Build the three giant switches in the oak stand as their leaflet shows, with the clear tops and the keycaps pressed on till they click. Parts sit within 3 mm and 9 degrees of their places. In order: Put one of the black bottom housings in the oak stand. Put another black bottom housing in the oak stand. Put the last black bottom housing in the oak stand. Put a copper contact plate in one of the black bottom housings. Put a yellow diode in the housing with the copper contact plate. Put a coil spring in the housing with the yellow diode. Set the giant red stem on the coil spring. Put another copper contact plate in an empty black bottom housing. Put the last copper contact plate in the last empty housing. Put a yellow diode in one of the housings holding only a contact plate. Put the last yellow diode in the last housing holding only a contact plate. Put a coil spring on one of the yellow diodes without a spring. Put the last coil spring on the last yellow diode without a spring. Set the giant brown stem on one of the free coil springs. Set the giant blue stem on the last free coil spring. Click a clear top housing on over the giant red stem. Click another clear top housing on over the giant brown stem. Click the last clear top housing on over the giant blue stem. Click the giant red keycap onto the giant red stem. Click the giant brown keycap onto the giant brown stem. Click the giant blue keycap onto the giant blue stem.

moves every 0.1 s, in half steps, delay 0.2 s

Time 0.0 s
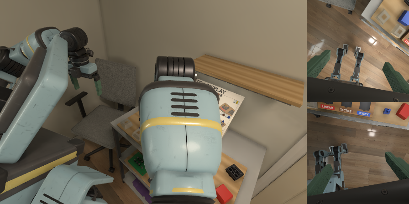C537 R512587316500600500594500466110e505556243 L433590384500600500594500465110e360561389

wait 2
R503500498
R510502494503502501500
R518506491505506504500
R523508488506508506500
R528510485508508505500
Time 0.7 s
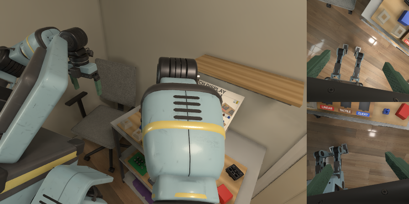C537 R513587316499600502594501465110e506557242 L433590384500600500594500465110e360561389

R535514484508508505500
R540518481509508506500
R542524481510510508500
R545530482511510510500
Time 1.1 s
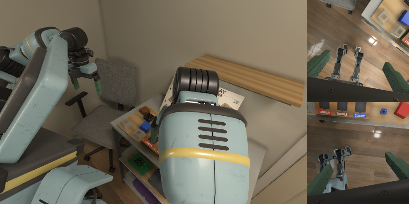C537 R520590312495600507591507460110e508563238 L433590384500600500594500465110e360561389

R546536484511510510500e524556481
R546542486509510511500e528562485
R546548491507508512500e533566492
R546554498507506512500e534568498
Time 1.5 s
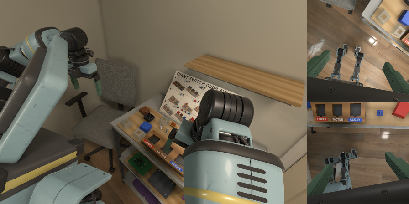C537 R530597308489598516587518454110e513574233 L433590384500600500594500465110e360562389

R541558506507504512500e533566504
R536562513505504511500e533564512
R532562522502502511500e534562521
R528562530501498509500e537564529
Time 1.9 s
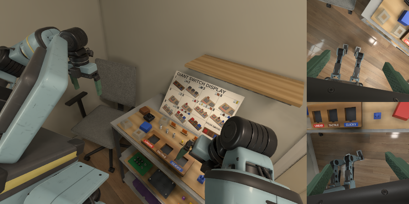C537 R539608308480595522583528452110e520588233 L433590384500600500594500465110e360561389

R525560537500496507500e536560536
R520554544499494505500e533548543
R514550550497492502500e532540548
R512544554496492500500e531530554
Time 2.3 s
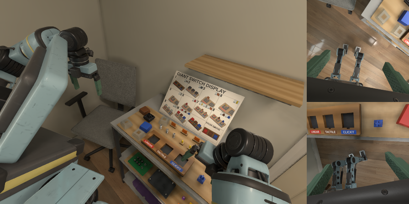C537 R545621315473594523581534453110e528601239 L433590384500600500594500465110e360561389

R508538556495492496500e529522555
R506532555494492494500e526516554
R506524555493490492500e523506556
R504518553491490489500
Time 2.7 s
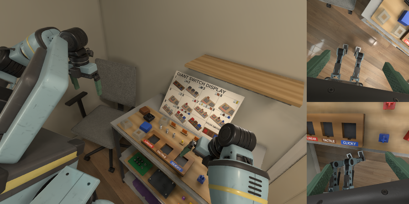C537 R547631327473595518584532457110e534608250 L433590384500600500594500465110e360562389

R504512549492492486500
R505504544493494485500e511494549
R508500540493494485500e509482541 Le497496499
R507496535493494485500e504476537
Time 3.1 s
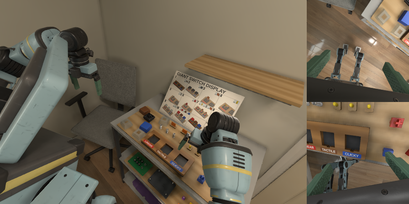C537 R548634338479597510589523461110e538609262 L433590384500600500594500465110e360561389

R509492534492494484500e502474538
R508488528492496484500e501474532
R508492521493498485500e500480523
R508488516495498489500e500484519
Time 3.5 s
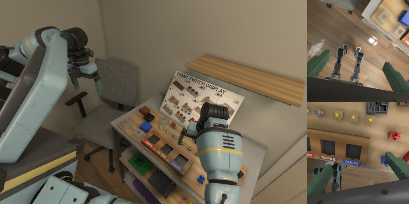C537 R550633345490599504593511464110e540605271 L433590384500600500594500465110e360561389

R506490513497498490500e499486514
R506492510498498492500e499488510
R504496507499500494500e499490505
R502498503
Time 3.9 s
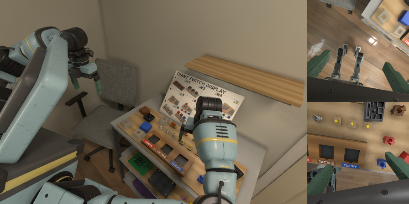C537 R551631348498600501594502465110e540601275 L433590384500600500594500465110e360561389

hold
hold
R500500500
B503501495
B511503483
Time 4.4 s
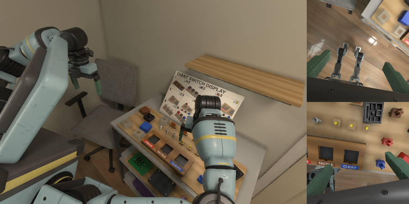C537 R551631349500600500594500465110e540600276 L433590384500600500594500465110e360561389

B523505466
B534506451
B541508440
B545508433
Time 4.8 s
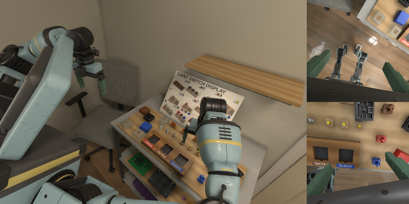C537 R556630344500600501591500459110e540600274 L440589387500600501591500459110e366561395

B547508431
B545508434
B539508442
B531506453
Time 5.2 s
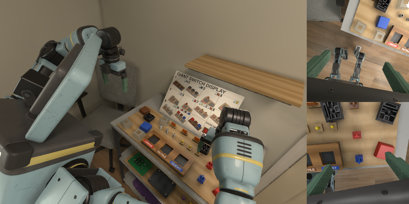C537 R569630330500600500581500442110e539600264 L464590395500600500581500442110e392561416

B521504468
B510502484
hold
hold
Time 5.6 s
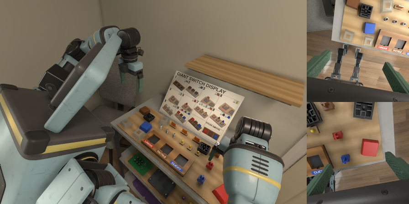C537 R576631320500600500573500432110e537600257 L480590397500600500573500432110e413561429

hold
hold
hold
hold
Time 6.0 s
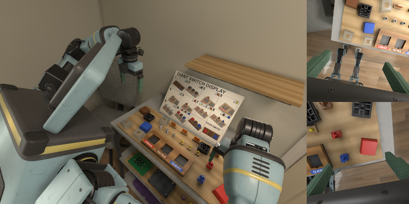C537 R575631319500600500573500432110e537600257 L479590397500600500573500432110e414561429

hold
R510504505500504500500 L491506505
R526514512500510500460 L479516515
R555540529500520500460 L454532533
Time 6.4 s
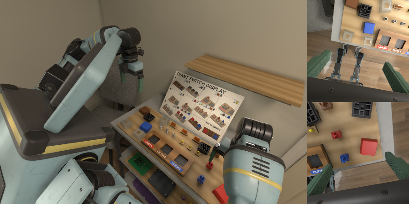C537 R575631319500600500573500432110e537600257 L479590397500600500573500432110e414561429

R582566546500532500466 L432546546
R595582552500536500500 L418556557e419530571
R594582550499536498500 L414560559e411534566
R568562536499526498500 L413560560e407540559
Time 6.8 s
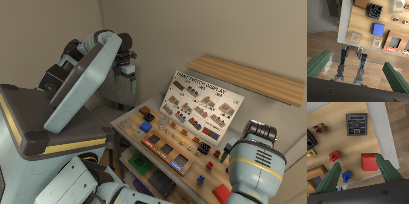C537 R589641327499600500560501420068e540599265 L468597405501600500573500432110e405565439

R540538520501516497500 L413560560e406546553
R517516508 L412558559e403548545
L411558557e400550535
L412560559e399554526
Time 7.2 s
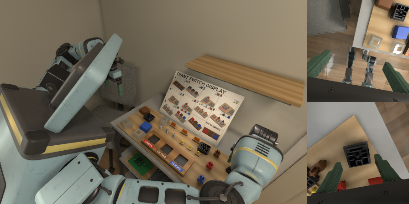C537 R601653333500600500546500411068e545600280 L450610418501600500573500432110e386573452

R502500499 L413560560e398556517
L414558559e395554508
L413560558
L415558556
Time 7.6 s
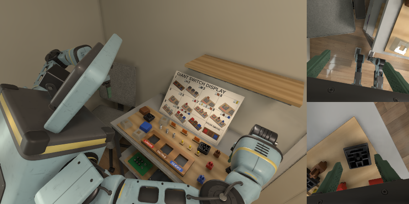C537 R602653333500600500546500411068e545601281 L431623431501600500573500432110e363585458

L422552552
L446536538
R500500500 L469522521
L489508509
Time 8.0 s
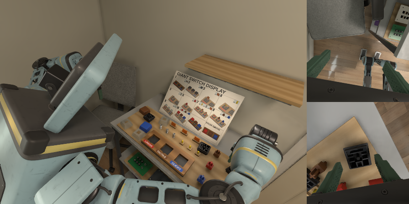C537 R602653333500600500546500411068e545601281 L414635442501600500573499432110e341597456

L498502504
hold
hold
R500512500
R500524500
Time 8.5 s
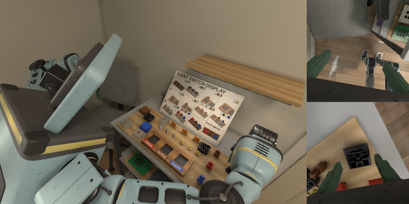C537 R602653333500600500546500411068e545601281 L411637444501600501573500432110e336600455

R502528499
R500524500
R500516500
R500508500500500500478
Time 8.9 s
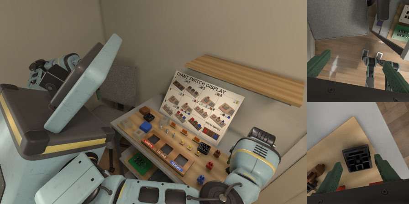C537 R602657333500600500546500411068e545602280 L411637444501600501573500432110e337600455

hold
hold
hold
R500498500
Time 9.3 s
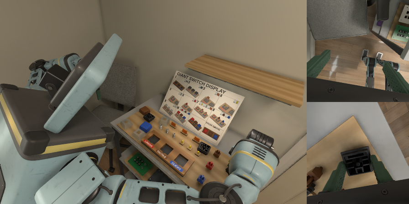C537 R602659333500600500546500411049e545603280 L411637444501600501573500432110e337600455

R500484500500500500496
R498466501e499484503
R493442504e497474502
R482428509500498500500e495468499
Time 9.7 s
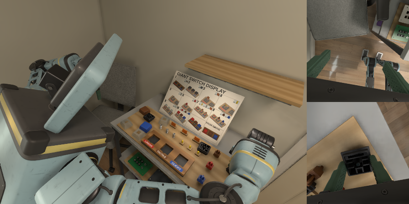C537 R602657333500600500546500411049e545603280 L411637444501600501573500432110e337600455

R450446521498494501500
R414472536498490501500
R393492547500488500500
R384498552501486502500
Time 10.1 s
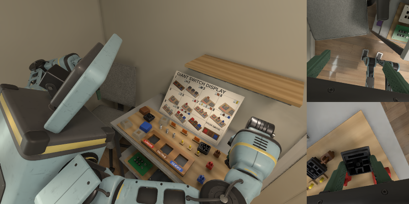C537 R594645337500600500548499412049e544597279 L411637444501600501573500432110e337600455

R379500555501486502500e497494490
R378502553501486502500e499486505
R378502553501486502500
R376502554499488503500
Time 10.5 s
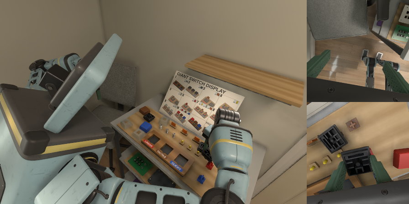C537 R569644348501600500557500418049e543597275 L411637444501600501573500432110e337600455

R377500556500488500500
R377500556500486500500e504482549 L500500500
R377502556501486502500e501474563
R379502555501486502500e499474571
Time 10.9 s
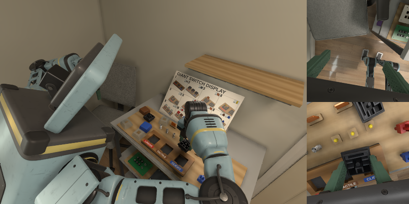C537 R543644359501600500564499424049e544594280 L411637444501600501573500432110e337600455

R382514553501486502500e497482577
R390526550501488502500e496488578
R421534536501492502500
R454532521
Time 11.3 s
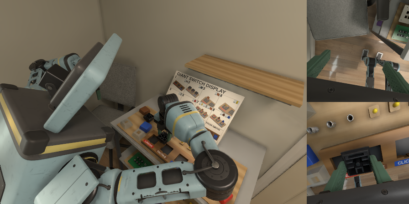C537 R518646370500600500572500431049e543589295 L411637444501600501573500432110e337600455

R480520510501498502500
hold
hold
hold
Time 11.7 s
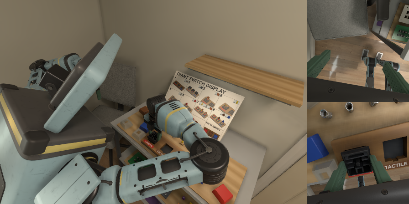C537 R509651374500600500574501433049e543590305 L411637444501600501573500432110e337600455

R500502500
R498502501
R497504499
R498506501
R500508500
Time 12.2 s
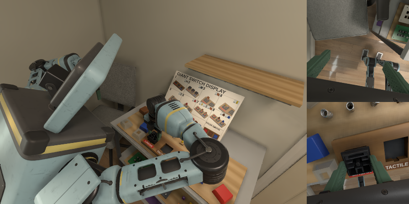C537 R509652374499600500574501433049e543590305 L411637444501600501573500432110e337600455

R500510500
R500510500
R500508500
R500508500
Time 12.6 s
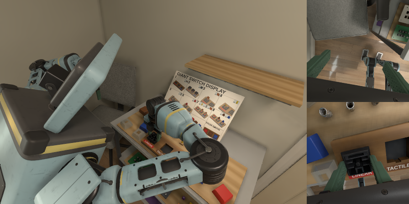C537 R508653374500600500574501433049e543591305 L411637444501600501573500432110e337600455

R500510500
hold
R500502500
hold
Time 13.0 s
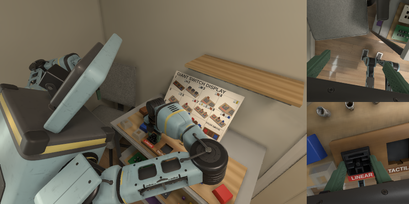C537 R508655374499600500574501433049e543592305 L411637444501600501573500432110e337600455

hold
R500500500499500498510
R500500500499500498508
R500500500500500500500
hold
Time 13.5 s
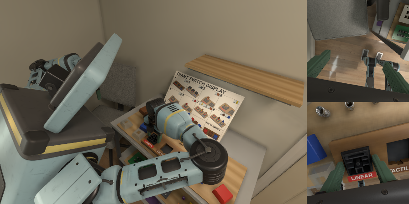C537 R508655374500600500574500433059e543592306 L411637444501600501573500432110e337600455

R500492500
R500478500
R500472507
R497478518
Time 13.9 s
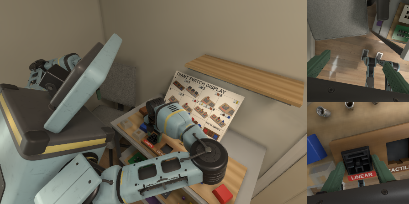C537 R508654374500600500574500433057e543592306 L411637444501600501573500432110e337600455

R491488547500500500506e488486545
R486494585e477488582
R482498612e467492604
R480500625
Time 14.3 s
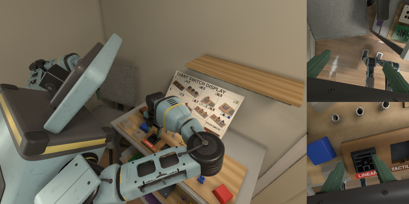C537 R507650381500600500574500433063e542589310 L411637444501600501573500432110e337600455

R478502626
R478504621
R483510599
R490518565
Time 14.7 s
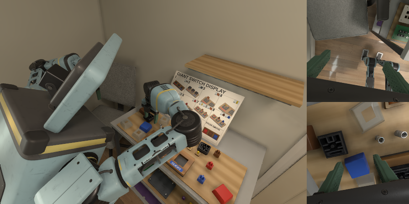C537 R503650407499600500574500433063e533589333 L411637444501600501573500432110e337600455

R496518533e481506526
R500510512
hold
hold
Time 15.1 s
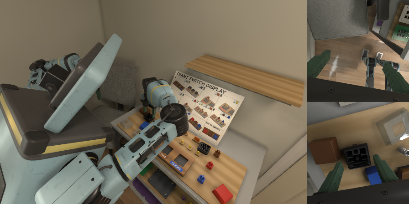C537 R501654420500600500574500433063e525592346 L411637444501600501573500432110e337600455

hold
R500510500500502500500
R500520500
R500526500
R500524500
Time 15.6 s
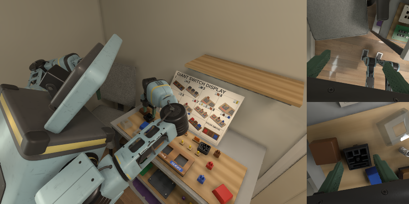C537 R501654420500600500574500432063e525592346 L411637444501600501573500432110e337600455

R500516500
R500506500500500500483
hold
hold
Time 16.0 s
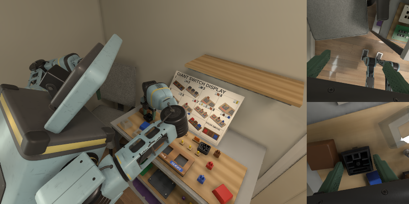C537 R501659420500600500573500432063e525595347 L411637444501600501573500432110e337600455

hold
R500498500
R500488500500500500496
R501472497500498500500
R506452487500486500500
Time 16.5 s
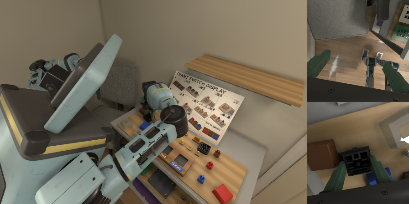C537 R501659420500600500573500432049e525595347 L411637444501600501573500432110e337600455

R514440473500468500500
R526454451500440500500e530476449
R537478430498416501500e544494434
R543496417498404501500e549508426
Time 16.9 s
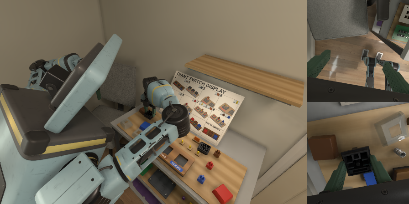C537 R502650417500600500581500441049e527591343 L411637444501600501573500432110e337600455

R545500416498400501500e546510418
R543500417498400501500
R543498417498398501500
R545500416497398499500
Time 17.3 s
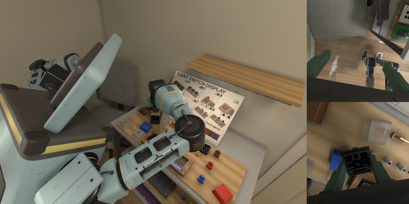C537 R511647401499600501600501504049e537591327 L411637444501600501573500432110e337600455

R545500416499400498500e524514413
R543500417500400500500e519514411
R543500417498398501500e513514410
R543500417498398501500e508518413
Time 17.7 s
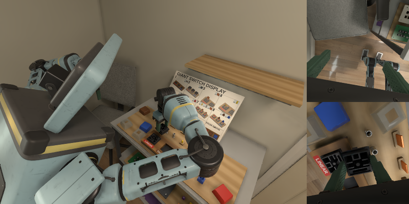C537 R521647383500600501571500571049e543595309 L411637444501600500573500432110e336600455

R543500417498398501500e504522414
R543498420500400500500e497518415
R541502421499402498500e493516415
R540504424500406500500
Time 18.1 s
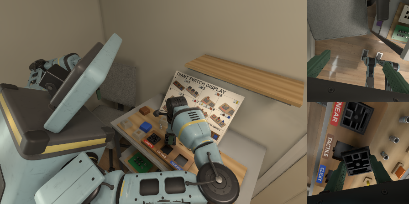C537 R530647365499600501504499600049e545599289 L411637444501600501573500432110e336600455

R538510428498412501500
R528518446498434501500
R516522469500460500500
R507516489500482500500
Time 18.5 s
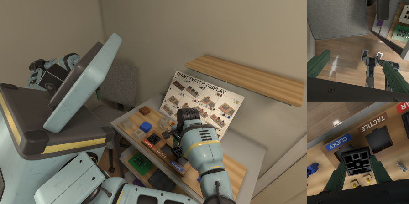C537 R539648349499600500439499580049e543603272 L411637444501600501573500432110e336600455

hold
R500500500
hold
R500500500
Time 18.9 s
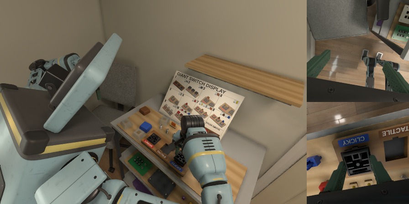C537 R541651345499600500426499567049e542605268 L411637444501600501573500432110e336600455

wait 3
R501502502
R501506502
R500510500
R500510500
R500510500
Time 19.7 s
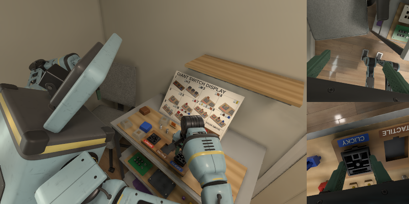C537 R541652345499600500426499567049e542606268 L411637444501600501573500432110e337600455

R500510500
R500510500
R500508500
R500508500
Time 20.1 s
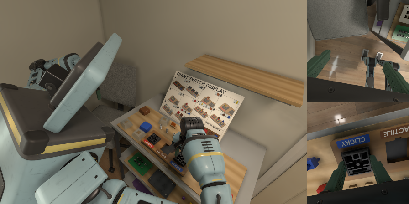C537 R541654345499600500426499567049e542606268 L411637444501600501573500432110e337600455

R500506500
hold
hold
R500500500499500498510
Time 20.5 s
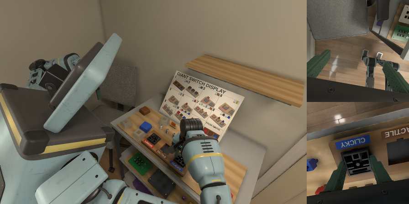C537 R541655345499600500426499567049e542607268 L411637444501600501573500432110e337600455

R500500500499500498508
R500500500500500500500
hold
R500494500
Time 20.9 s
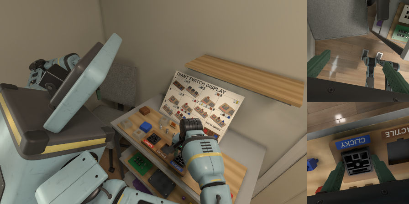C537 R541656345500600500426500567057e542607268 L411637444501600501573500432110e337600455

R500484500
R505476504
R515476510500498500500
R536484520500496500510
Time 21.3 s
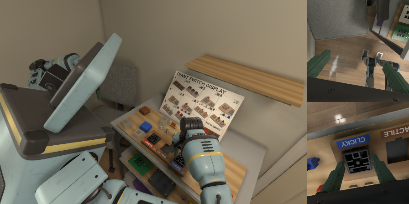C537 R541653345500600500426500567057e542606268 L411637444501600501573500432110e337600455

R561492535500496500500e510488536 Le500502500
R583498548500494500500e512488551
R594498555500492500500e512492563
R594502555500492500500e511496568 L500500500
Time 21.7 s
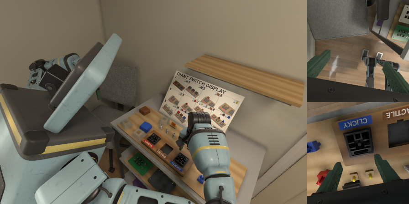C537 R551650350499600500424499565067e543605273 L411637444501600501573500432110e337600455

R590504551502492499500e509496569
R573508542502494499500
R547514527502496499500
R523516514
